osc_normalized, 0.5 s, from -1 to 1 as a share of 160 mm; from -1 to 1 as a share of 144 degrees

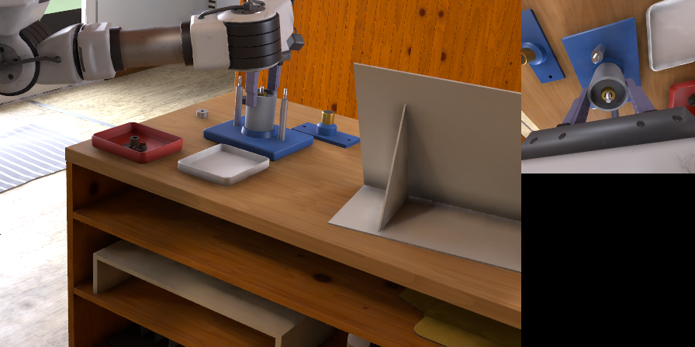R 751 143 97, -1 0 -100, -90 -44 0, 58. Base. Camera -37 -1320 608, 44 81 -38, 89 -45 7

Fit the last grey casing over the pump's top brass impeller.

[0.000, 0.000, 0.000, 0.000, 0.000, 0.000, -0.33, 0.000, 0.000, 0.000]
